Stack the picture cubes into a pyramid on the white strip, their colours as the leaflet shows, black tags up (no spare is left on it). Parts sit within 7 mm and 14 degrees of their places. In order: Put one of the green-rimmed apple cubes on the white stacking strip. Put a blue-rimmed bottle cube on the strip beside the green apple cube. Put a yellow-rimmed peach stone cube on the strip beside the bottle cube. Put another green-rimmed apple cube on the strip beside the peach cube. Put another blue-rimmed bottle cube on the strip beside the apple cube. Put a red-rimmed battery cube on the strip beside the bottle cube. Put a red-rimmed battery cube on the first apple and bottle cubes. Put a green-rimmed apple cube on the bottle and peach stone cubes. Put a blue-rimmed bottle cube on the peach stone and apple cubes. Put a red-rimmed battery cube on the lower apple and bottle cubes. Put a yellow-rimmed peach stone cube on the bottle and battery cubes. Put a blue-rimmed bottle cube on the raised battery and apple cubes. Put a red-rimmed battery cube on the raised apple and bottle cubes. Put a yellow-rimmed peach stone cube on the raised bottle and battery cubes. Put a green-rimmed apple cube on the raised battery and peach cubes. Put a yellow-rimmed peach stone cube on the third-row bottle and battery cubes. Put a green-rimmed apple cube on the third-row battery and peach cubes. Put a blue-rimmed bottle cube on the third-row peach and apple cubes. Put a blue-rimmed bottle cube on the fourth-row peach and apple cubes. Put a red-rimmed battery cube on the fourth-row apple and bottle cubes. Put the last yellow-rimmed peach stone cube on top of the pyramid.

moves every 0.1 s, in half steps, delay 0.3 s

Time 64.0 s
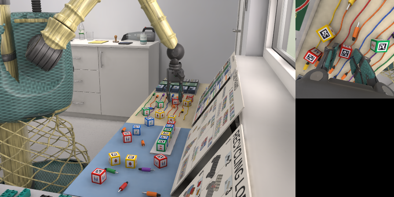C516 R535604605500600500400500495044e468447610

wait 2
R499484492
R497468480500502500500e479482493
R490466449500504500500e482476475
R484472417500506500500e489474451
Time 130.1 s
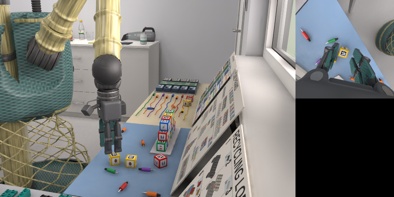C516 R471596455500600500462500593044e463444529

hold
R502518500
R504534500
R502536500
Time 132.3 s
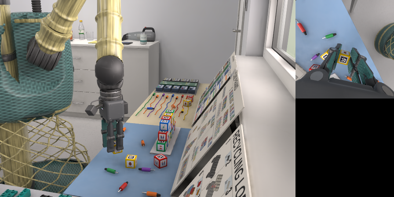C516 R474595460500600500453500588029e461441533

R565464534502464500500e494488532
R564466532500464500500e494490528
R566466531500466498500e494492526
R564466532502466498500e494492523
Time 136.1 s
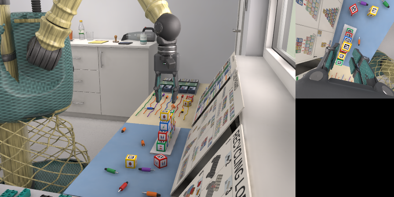C516 R518567495500600499402500518039e456431566

R533516604498476500500e504504556
R534516606496476500500e504506562
R534516606496476500500e502508558
R533516604498476498500e502508552
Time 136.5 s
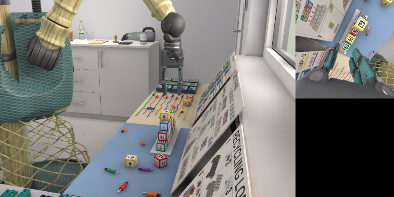C516 R524568514500600496400500503039e455431575

R533516602498476498500e500508550
R533516604498476498500e500510550
R533516604498476498500e502514550
R533516604498476498500e502514550
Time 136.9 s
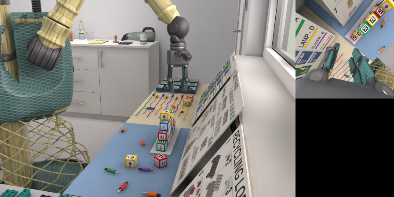C516 R532572537501600492401499484039e456433589

R531516602498476498500e501516548
R531516600498476498500e501516546
R533516602498476498500e503518546
R535516604498476498500e503520546
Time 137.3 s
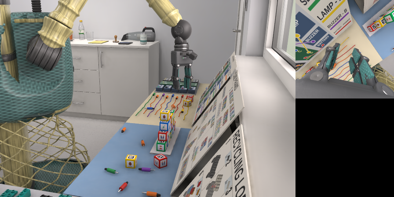C516 R539576560503599490406499466039e457436602

R533516604498478498500e503522546
R531516600498478496500e503522544
R533516600498476496500e506518528
R533516604500476496500e511516515
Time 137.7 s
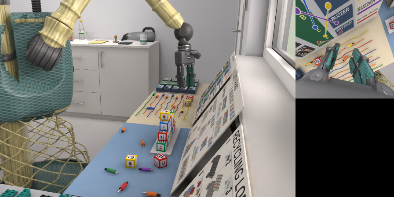C516 R547579583506599488414499449039e457441614

R533516604500476498500e517516507
R533516604498476498500e519518509
R533516604498476496500e521520509
R535516602500476496500e525524508
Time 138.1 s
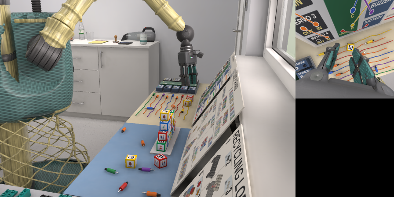C516 R555584608511599487426499433039e460447622

R541514595500476496500e525528512
R552516591500476496500e538536503
R568516581500476496500e548542499
R583514562500476496500
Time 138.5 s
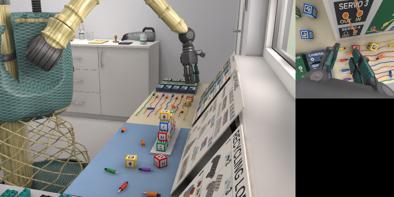C516 R563587631515598488439499421039e465453626

R596510547500476496500
R603508533500476494500
R606508525500476494500
R604510521500476494500
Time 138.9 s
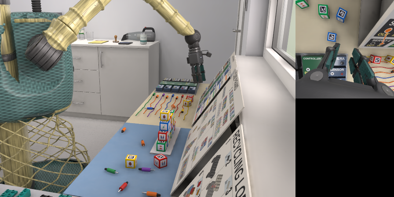C516 R576590646518598489453499412039e473461626

R593512515500480494500e553570486
R561518510500488496500e536554495
R532522504502492498500e522536498
R512514499e508514499
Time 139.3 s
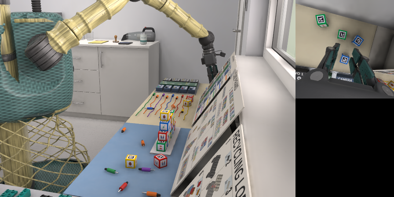C516 R601592654523597492471499404039e490480622

Re502502498
R500498500500500498500
hold
R498504500
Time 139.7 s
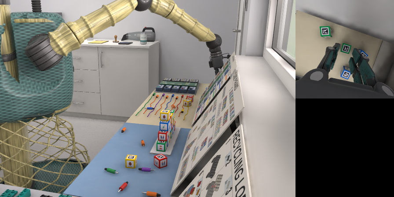C516 R608596655524597494476500403039e493485621

R496520498
R496534498500502500500
R496538498
R498530500
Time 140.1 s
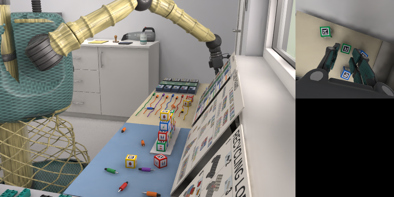C516 R608596655525597494476500403039e493485621

R498514500
R500504500
hold
R500500500500500500482
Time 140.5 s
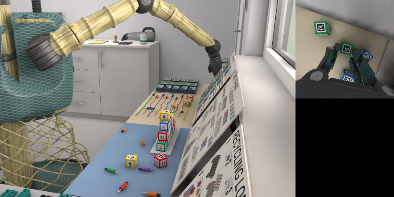C516 R607604654525597494475500403039e495488622

hold
hold
hold
hold
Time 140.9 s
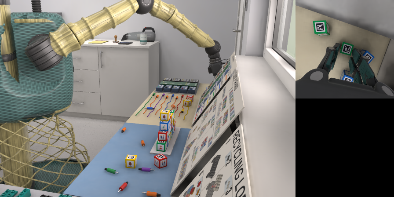C516 R607604654525597494475500403031e495488622

hold
R500482500
R498460498
R490432497500502500500
R479416493500506500500
R459420487500510500500
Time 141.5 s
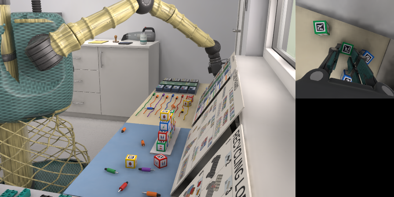C516 R607603654525597494475500403029e494488622

R438440478500516500500
R420462468498522502500e435426517
R407480456498526502500e431432521
R410490442498528502500e437438512
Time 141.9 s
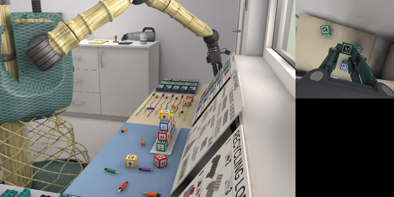C516 R600586652525596493470501405029e484470621

R417492426500528502500e444444502
R434490412500528502500e455452491
R443490404498528502500
R451490401498528502500
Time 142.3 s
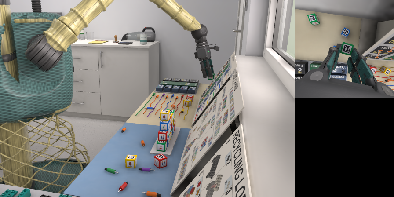C516 R581581641523596488452501412029e470456623

R457490399498528502500
R459490397498528502500
R458490395500528500500e479474479
R456490393500530500500
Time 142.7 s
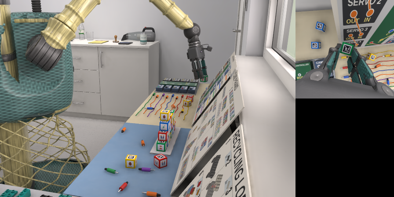C516 R569579620520597483435501424029e463448618

R457488395498528500500
R457488395498528502500
R457488397498528502500
R457490397498528500500e489484481
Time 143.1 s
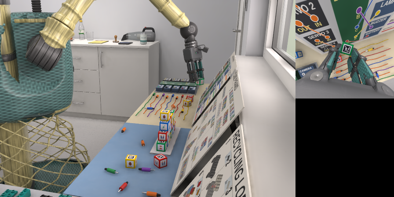C516 R559577597516597480420501440029e459442612

R459490397498528500500e491486481
R459488397498528500500e494488474
R458490395498528500500e494488472
R457490397500528500500e496490472
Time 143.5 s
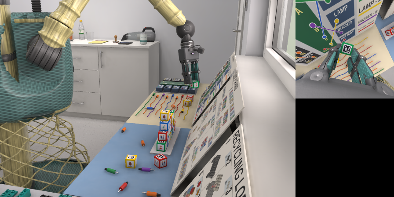C516 R551575577512597477410500456029e457438607

R457488399500528502500e498492470
R457488397498528502500e502492470
R459488397498528500500e504494470
R459488399498528500500
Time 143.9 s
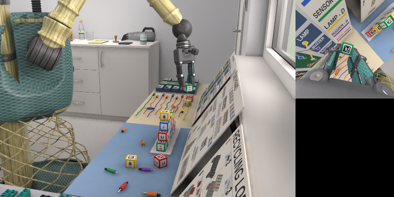C516 R542573555507597476403501476029e455435600

R457488397498528500500
R457488397498528500500
R459490399498526500500
R461492402498526502500e512504465
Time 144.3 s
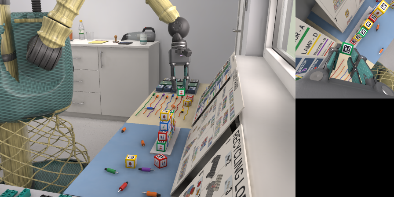C516 R532570532501597475400500497029e455433592

R464496414498524502500e514506471
R476506440498516500500e516508477
R488516471498508500500
R495514490
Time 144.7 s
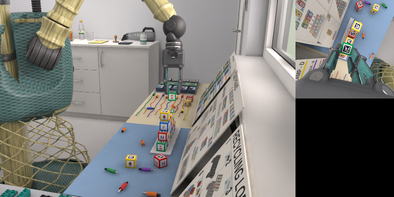C516 R522568507495597475402500520029e457433579

hold
hold
hold
hold
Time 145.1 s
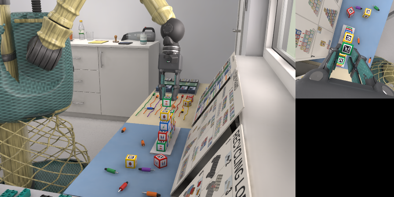C516 R519571501493597475403500526029e460434578

hold
R502520504
R502540506
R502544504
R500534502
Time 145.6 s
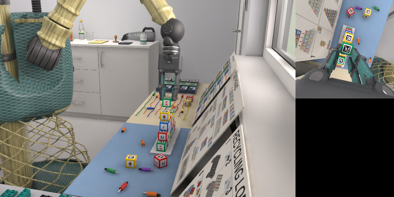C516 R519571501493597475403500526029e460434578

R498520500
R498512500500500498515
R500506500
hold
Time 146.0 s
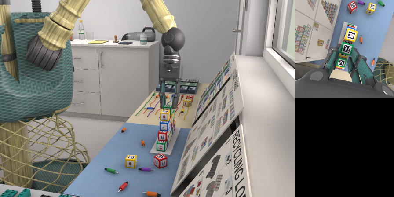C516 R520579502493597475403499526029e465437576

hold
hold
hold
hold
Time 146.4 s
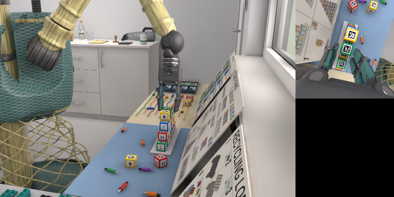C516 R520581501493597475403500526044e466438575

R500482500
R500460502
R503436512e466478526
R508422526e458474537
R517434547502500500500e463480543
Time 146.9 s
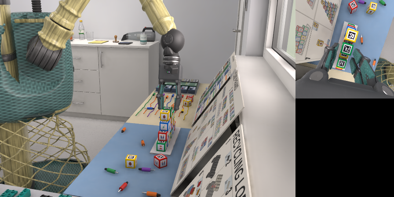C516 R520577501494597475403500526044e463436576

R525460566504502500500e479492546
R532488586504502500500e493504549
R537508600506502500500e504510550
R539518603506502500500
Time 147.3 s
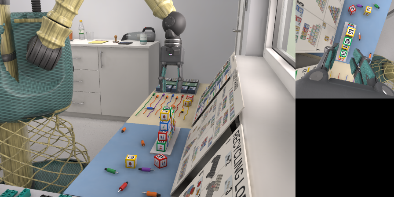C516 R522564509494597476403501526044e456432583

R539522603506502500500
R539522603506502498500
R539522603506504498500e509520545
R540520605506502498500e511522549
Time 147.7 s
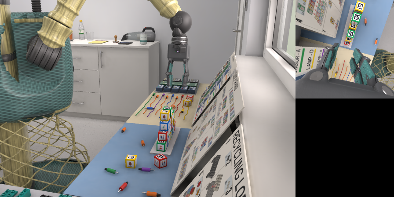C516 R531566531494598479404500528044e456434594

R542522605506502498500e511522543
R539522603506502498500e511522539
R539522603508502499500e511524539
R540522605508502497500
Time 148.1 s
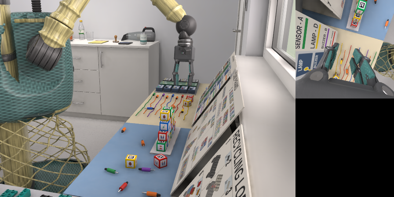C516 R539571554495598482404500529044e458438605

R540522605506502498500
R539522603506502498500e516520521
R541522601506504498500e519516507
R539522601506504498500e519520509
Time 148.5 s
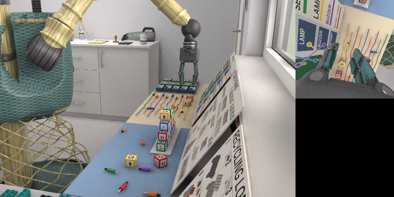C516 R549576579496599487405500531044e461445618

R539522603506502498500e522518500
R540520605506502498500
R539520601508502497500e525526506
R539522603508502497500e528526500
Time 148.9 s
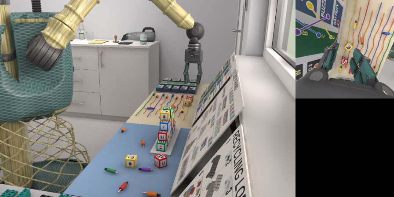C516 R557580599496599489406500533044e464449620

R539520601506502498500
R543520601506502498500e531538512
R547522599506502498500e536542503
R559522592506502498500e541552509
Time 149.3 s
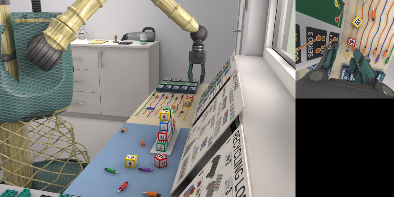C516 R567585625497600494406500535044e471457624

R568520585506502496500e543562517
R573524573506502496500e547570517
R570530557506502498500e547572511
R549534535
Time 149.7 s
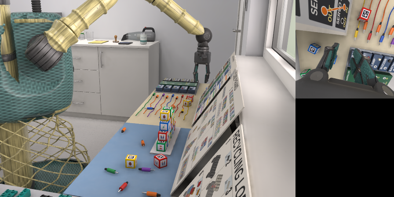C516 R579589646499600497407500537044e480469627

R521534517
R506518506
R502504500502500498500
hold
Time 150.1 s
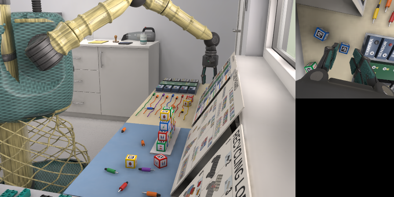C516 R590596654499600499407499537044e487482629

hold
R500500498
hold
R500500496
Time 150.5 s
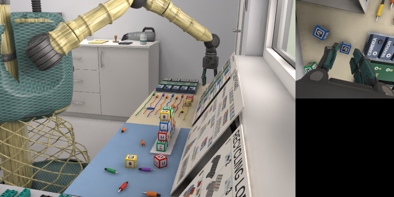C516 R590597654500600500407500537044e488482629

hold
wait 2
R500516502500502500500
R500530502
R500534502
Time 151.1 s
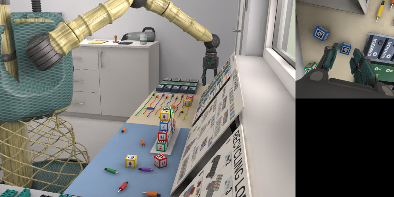C516 R590597654500600500407500537044e488481628

R502524502
R500512500
hold
R498500500
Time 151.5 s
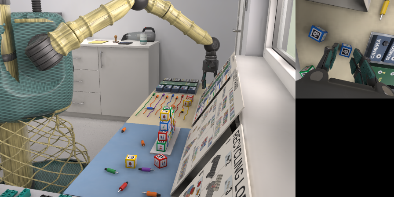C516 R590602654499600500408500538044e489484629

R498500500500500500477
R500500500
hold
hold
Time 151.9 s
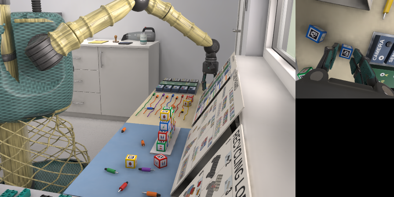C516 R590604654500600500408500538044e490485629

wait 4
R498498502
hold
hold
hold
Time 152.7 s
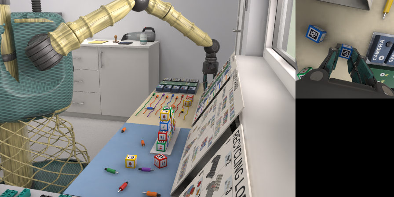C516 R590604654500600500408500538029e490485629

R500482500
R496462498
R481436487
R466424474e457430491
R445438456500498500500e451420487
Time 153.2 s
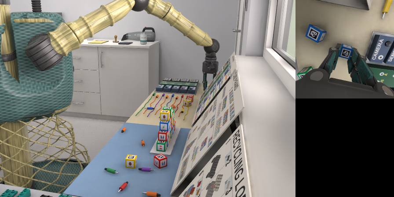C516 R590603654500600500408500538029e489484629

R430466441e450422479
R431482425500498502500
R438484410498496502500
R449482401
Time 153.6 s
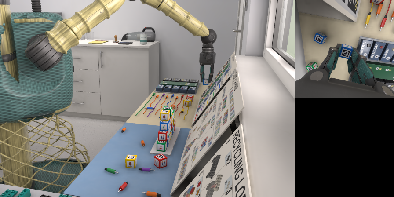C516 R580588647501600500407501538029e478466625

R455484399
R459484397500498502500e480454443
R461484397500496500500e480458443
R458484395e480460441
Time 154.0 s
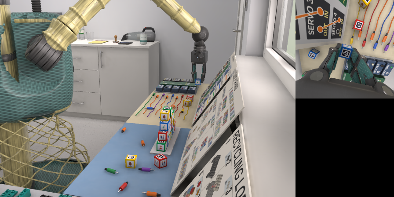C516 R568585627501600500407501536029e472453613

R460484395498498502500
R460484395498498502500
R461484397498498500500
R459484397498498500500
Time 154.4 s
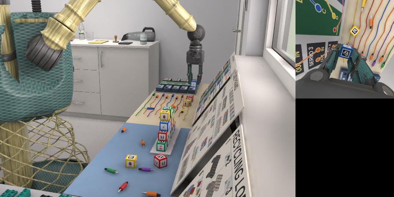C516 R560582607501600501406501534029e469445603

R461482397e476472440
R463484398500498502500e476476442
R461484399500496502500
R459484399498496500500
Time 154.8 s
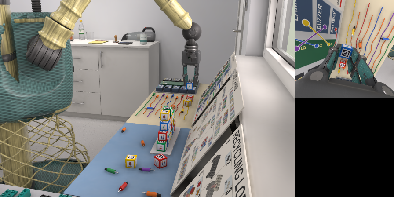C516 R551579584500600500405500532029e464438588

R459482397
R461482397498498500500
R463484396e472486444
R461484397498498502500e472488446
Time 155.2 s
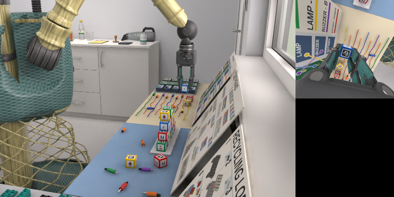C516 R542575561500600501405500530029e458432573

R461484399498498500500e470488444
R461484397498498500500e468490442
R461484399498498500500e468494444
R463486402498498500500e468496448
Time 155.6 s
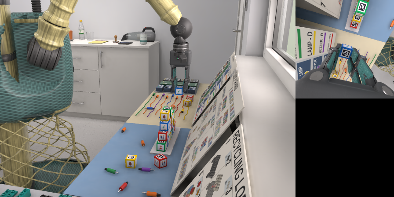C516 R533572538500600501404500528029e451429559

R466488410498498502500e475498452
R476502440498498502500e492502467
R490516471e505506484
R497514490e508506497
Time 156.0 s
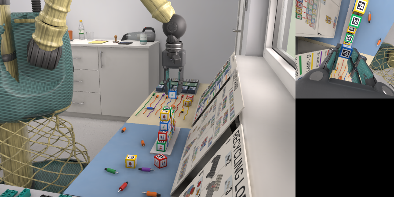C516 R524569516501600501404500527029e443427545

Re502502502
hold
hold
hold
